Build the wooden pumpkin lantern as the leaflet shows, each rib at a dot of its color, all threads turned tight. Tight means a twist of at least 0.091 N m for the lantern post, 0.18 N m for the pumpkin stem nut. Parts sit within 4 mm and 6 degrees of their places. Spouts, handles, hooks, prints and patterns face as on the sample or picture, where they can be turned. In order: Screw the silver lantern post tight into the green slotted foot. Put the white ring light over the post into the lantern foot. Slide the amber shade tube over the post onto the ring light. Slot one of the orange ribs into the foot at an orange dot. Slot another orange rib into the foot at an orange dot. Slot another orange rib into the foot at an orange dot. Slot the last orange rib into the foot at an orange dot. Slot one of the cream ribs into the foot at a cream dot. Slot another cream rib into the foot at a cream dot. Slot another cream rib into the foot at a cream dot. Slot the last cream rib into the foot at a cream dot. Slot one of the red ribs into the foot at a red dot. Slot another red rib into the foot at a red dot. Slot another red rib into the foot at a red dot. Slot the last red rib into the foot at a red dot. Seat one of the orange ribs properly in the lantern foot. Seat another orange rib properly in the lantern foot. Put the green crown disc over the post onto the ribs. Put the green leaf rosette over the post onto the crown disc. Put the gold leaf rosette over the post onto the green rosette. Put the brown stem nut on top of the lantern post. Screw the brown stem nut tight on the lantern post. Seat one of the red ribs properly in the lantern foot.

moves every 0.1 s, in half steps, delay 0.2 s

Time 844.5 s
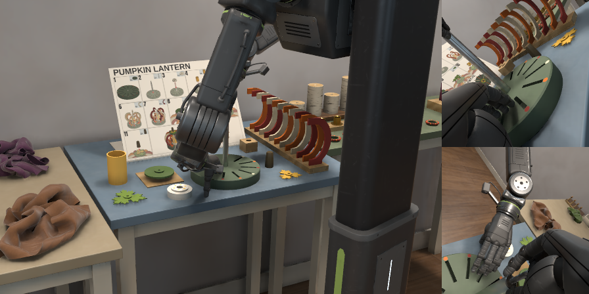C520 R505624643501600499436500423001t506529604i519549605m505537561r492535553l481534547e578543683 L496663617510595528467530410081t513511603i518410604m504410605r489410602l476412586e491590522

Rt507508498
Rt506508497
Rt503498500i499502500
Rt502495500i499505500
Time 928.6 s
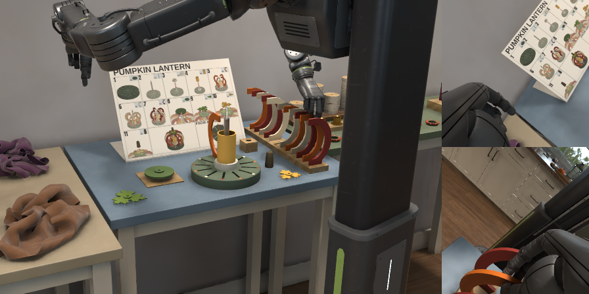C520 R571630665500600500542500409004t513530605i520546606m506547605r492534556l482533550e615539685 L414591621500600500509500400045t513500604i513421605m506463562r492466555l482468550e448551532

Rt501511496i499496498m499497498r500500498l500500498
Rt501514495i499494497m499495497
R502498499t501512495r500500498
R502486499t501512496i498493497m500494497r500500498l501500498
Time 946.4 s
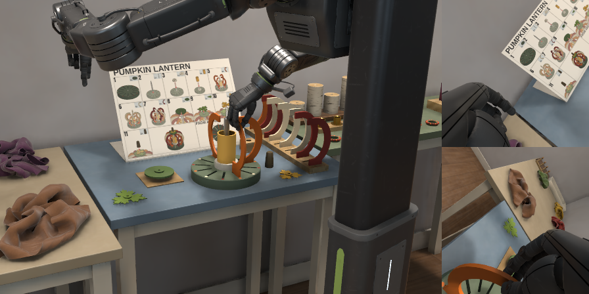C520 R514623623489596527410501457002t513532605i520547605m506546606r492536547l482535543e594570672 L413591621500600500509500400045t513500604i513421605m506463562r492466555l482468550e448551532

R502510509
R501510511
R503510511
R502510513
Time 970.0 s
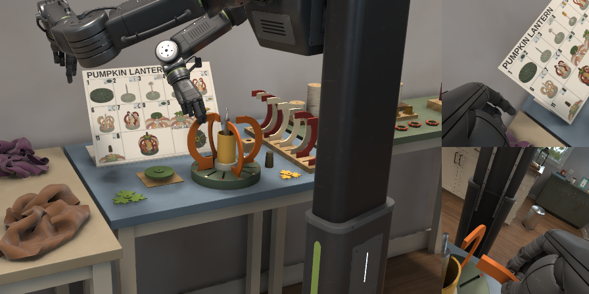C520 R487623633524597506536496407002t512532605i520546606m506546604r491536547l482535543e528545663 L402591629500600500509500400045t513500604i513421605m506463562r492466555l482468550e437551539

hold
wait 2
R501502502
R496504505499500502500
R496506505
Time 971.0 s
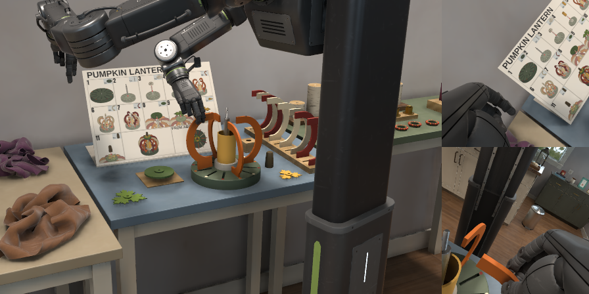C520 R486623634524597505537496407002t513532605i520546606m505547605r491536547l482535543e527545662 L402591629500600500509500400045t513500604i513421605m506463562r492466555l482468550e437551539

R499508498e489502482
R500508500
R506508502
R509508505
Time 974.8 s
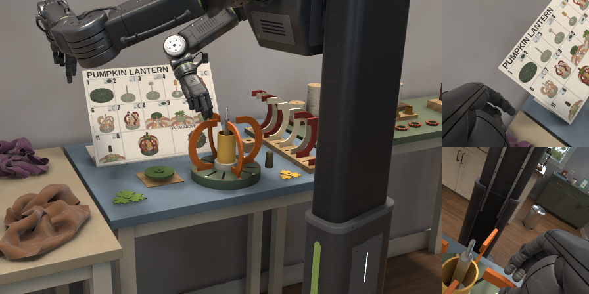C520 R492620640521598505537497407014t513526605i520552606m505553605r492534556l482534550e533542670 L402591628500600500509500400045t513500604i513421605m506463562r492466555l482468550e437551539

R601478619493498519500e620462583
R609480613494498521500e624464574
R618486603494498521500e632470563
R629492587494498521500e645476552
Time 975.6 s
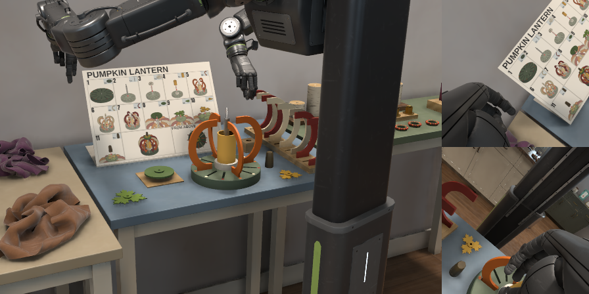C520 R524615672499600498539499408014t513526605i520552606m505553605r492534556l482533550e572532695 L402591629500600500509500400045t513500604i513421605m506463562r492466555l482468550e437551539

R657512527494498519500e658494485
R648512522494498519500e645496475
R636512521493498517500e625494470
R602522515e582500476
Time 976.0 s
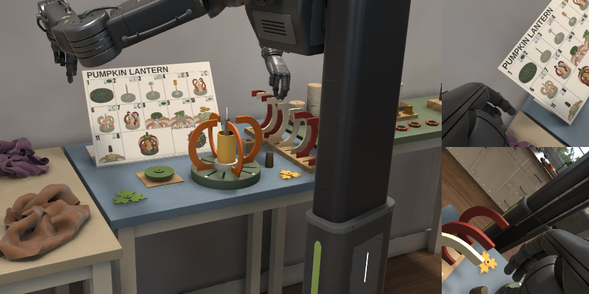C520 R548617678488599494540500408014t513526605i520552606m505553605r492534556l482533550e598530696 L403591629500600500509500400045t513500604i513421605m506463562r492466555l482468550e437551539

R566530509498498508500
R534528504
hold
R506508500500500500500
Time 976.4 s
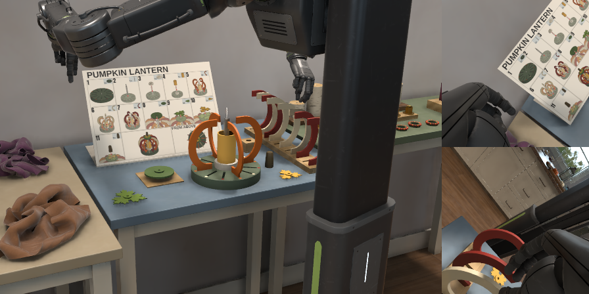C520 R563620680481598492541500409014t513526605i520552606m505553605r492534556l482533550e614530692 L403591629500600500509500400045t513500604i513421605m506463562r492466555l482468550e437551539

hold
hold
hold
hold
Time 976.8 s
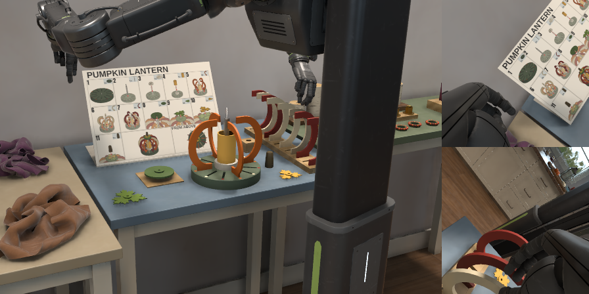C520 R565622680481598492541500409014t513526605i520552606m505553605r492534556l482533550e615530691 L402591629500600500509500400045t513500604i513421605m506463562r492466555l482468550e437551539

hold
hold
hold
R499498498
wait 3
R501500498
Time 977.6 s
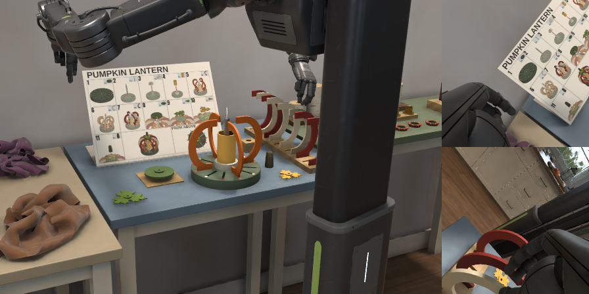C520 R564622680481598492541500409014t513526605i520552606m505553605r492534556l482533550e615530691 L403591629500600500509500400045t513500604i513421605m506463562r492466555l482468550e437551539

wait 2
R500502500500498500500
R497508503
R497522503
R499534502
R502538501
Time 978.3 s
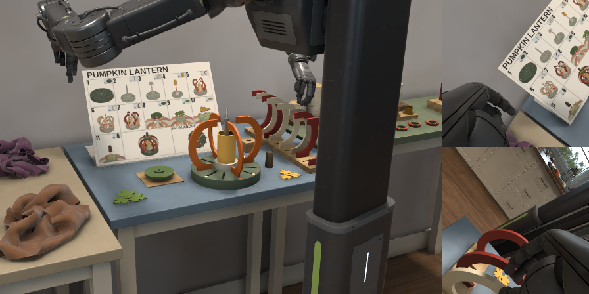C520 R564622680481598491542500409014t513526605i520552606m505553605r492534556l482533550e614531692 L403591629500600500509500400045t513500604i513421605m506463562r492466555l482468550e437551539

R502534499
R502522499
hold
hold
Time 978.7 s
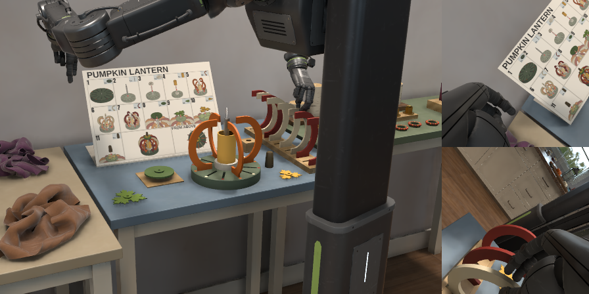C520 R564628681481598491542500409014t513526605i520552606m505553605r492534556l482533550e611534692 L402591629500600500509500400045t513500604i513421605m506463562r492466555l482468550e437551539

R501500498t500504500i500496500m500497500
Rt500506500i500494500m500495500
Rt500506500i500493500m500495500
Rt500506500i500493500m500494500
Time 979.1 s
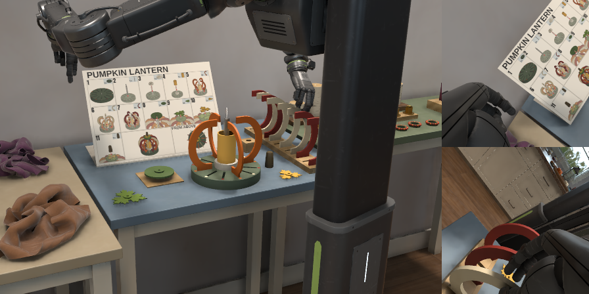C520 R564629681481598491542500409013t513526605i520552606m505552605r492534556l482533550e611534692 L403591629500600500509500400045t513500604i513421605m506463562r492466555l482468550e437551539

R501496498i500496500m500494500
R501486496t500501499i500498499m500496500
R503472497t500508497i499495498m500498498r500500499l501500499
R503464497t501514495i498494497m499497497r500500498l501500498
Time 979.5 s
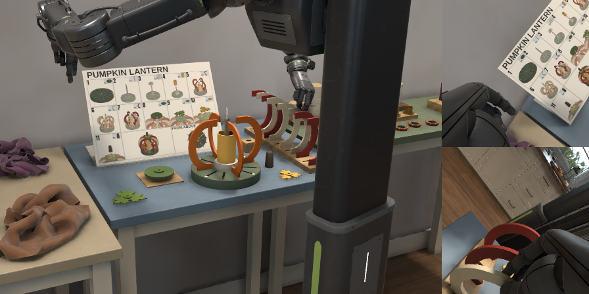C520 R564629681481598491542500409003t513530606i520546607m506546606r492534556l482533550e611534692 L402591629500600500509500400045t513500604i513421605m506463562r492466555l482468550e437551539

R503462497t502518494i499494498m499496497r500500497
R503472497l501500498
Rt503516495i499496498r500500498l501500498
Rr500500498
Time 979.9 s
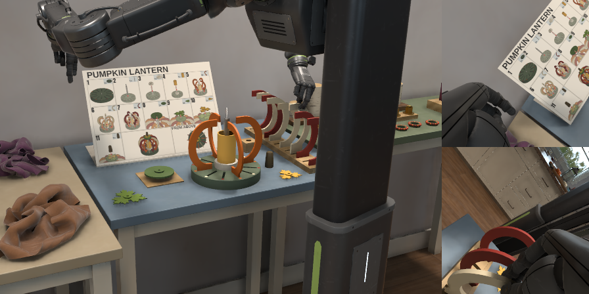C520 R564625680481598491542500409002t511530605i520543606m505546605r492534554l482533549e613532692 L403591629500600500509500400045t513500604i513421605m506463562r492466555l482468550e437551539

Rr500500498l500500498
hold
Ri499495498r500500498l500500498
R499496496
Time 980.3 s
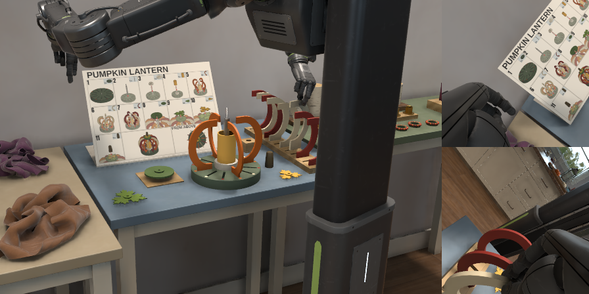C520 R564623680481598491542500409001t511531605i520543606m505546605r492533552l483533547e614532691 L403591629500600500509500400045t513500604i513421605m506463562r492466555l482468550e437551539

R489480488t504516494r500500498l500501498
R473460480e490484505
R453434468e485472508
R439416457m500494497r500501499l500501499
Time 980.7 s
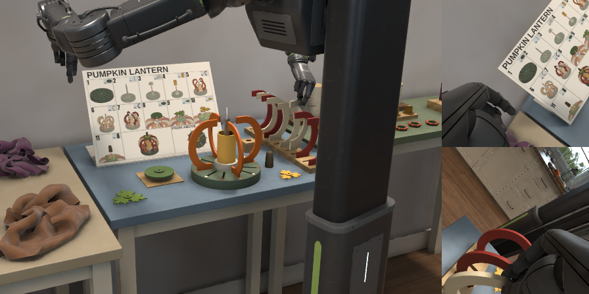C520 R564622680481598491542500409001t511531605i520543606m505546605r492533550l482533545e614531691 L403591629500600500509500400045t513500604i513421605m506463562r492466555l482468550e437551539

R432406449
R433406443500504500500
R447426437498512499500
R468454430498524501500r499501499l500501499
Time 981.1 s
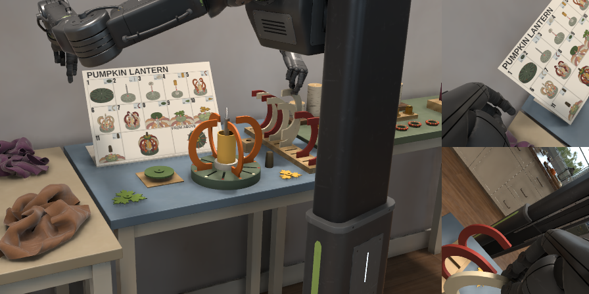C520 R557613676481598492542500409001t512531605i520543606m505546605r492534548l482534544e612527693 L403591629500600500509500400045t513500604i513421605m506463562r492466555l482468550e437551539

R486484425498534501500
R499502423497542503500e530504490
R502512421497546503500e528508489
R499518423497550503500r500501500
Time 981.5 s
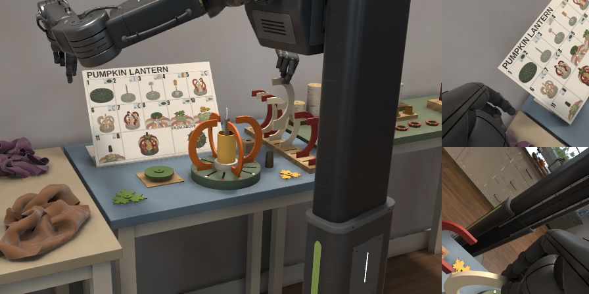C520 R548602664480598494533500405001t512531605i520543606m505546605r491535547l482535543e612525693 L402591629500600500509500400045t513500604i513421605m506463562r492466555l482468550e437551539

R492518427497550503500
R487520430495550503500e517524492
R482520434497550503500e508528494
R476520439497550503500
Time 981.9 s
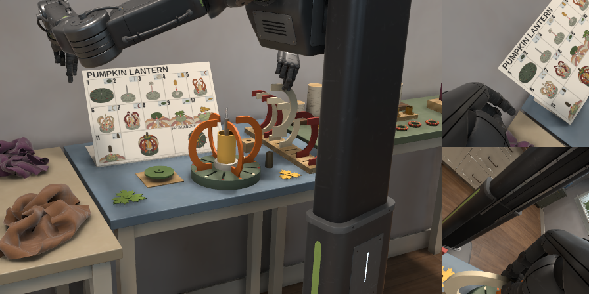C520 R548604654478598498511500401001t512531605i520543606m505546605r491535547l482535542e616526691 L403591629500600500509500400045t513500604i513421605m506463562r492466555l482468550e437551539

R469518441498550506500
R464518444498548506500
R457518446498548506500
R452518451496548505500t505516494
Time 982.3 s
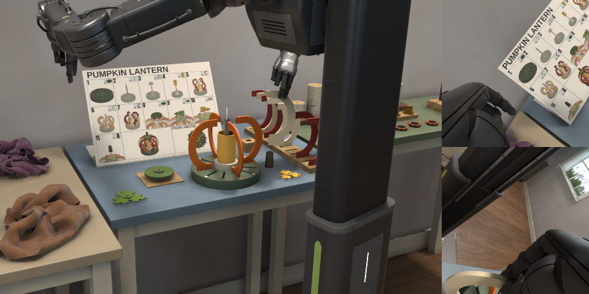C520 R544608644477597503481499402001t512531605i520543606m505546605r491536547l482535542e616530691 L403591629500600500509500400045t513500604i513421605m506463562r492466555l482468550e437551539

R444518455496548505500
R439518459498548506500
R433518464500548506500
R432518470500548506500
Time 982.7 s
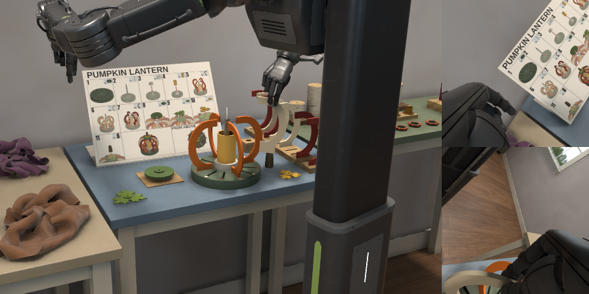C520 R537611636477597508457498410001t512531605i520543606m505546605r491536547l482535542e611538691 L402591629500600500509500400045t513500604i513421605m506463562r492466555l482468550e437551540

R438522476500542506500
R451526484501534504500
R469538491501522502500
R485544496
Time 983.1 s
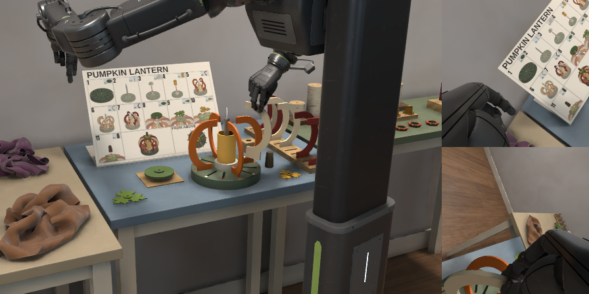C520 R526614631478597513436496423001t512531605i520543606m505546605r491536547l482535542e606552689 L402591629500600500509500400045t513500604i513421605m506463562r492466555l482468550e437551539

R497536497
R501522498
hold
hold
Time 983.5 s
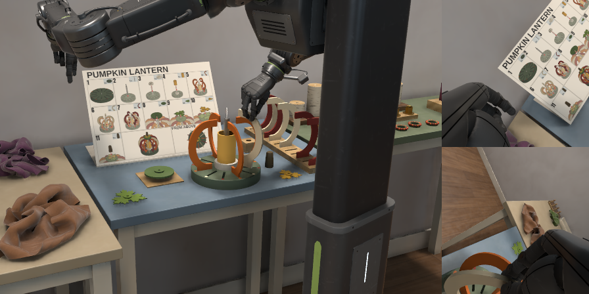C520 R522619630479596516429496429001t513531605i520543606m505546605r491536547l482535542e603559685 L402591629500600500509500400045t513500604i513421605m506463562r492466555l482468550e437551539

hold
hold
hold
hold
R504500501
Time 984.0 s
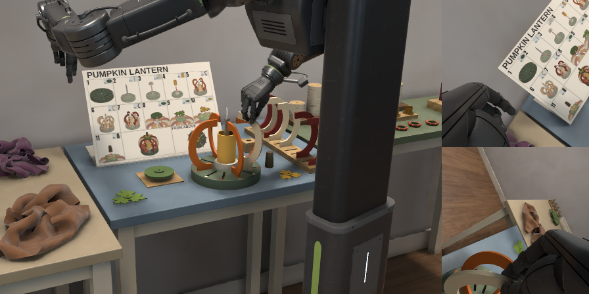C520 R522621630478596516429496430001t513531605i520544606m505546605r491536547l482535542e603560685 L402591629500600500509500400045t513500604i513421605m506463562r492466555l482468550e437551539

hold
hold
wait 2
R502500499
R502502499500498500500
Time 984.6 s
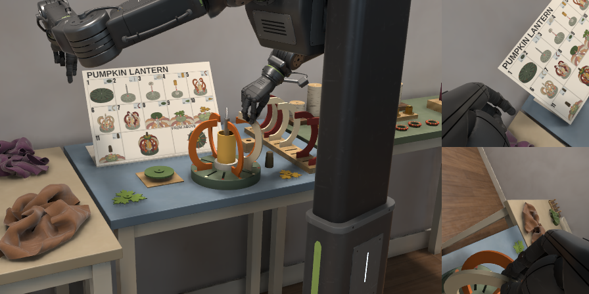C520 R522621630478596516429496429001t513531605i520544606m505546605r491536547l482535542e603560685 L402591629500600500509500400045t513500604i513421605m506463562r492466555l482468550e437551539

R502502499500496500500
R501504498
R501506496
R501508496
R504508495
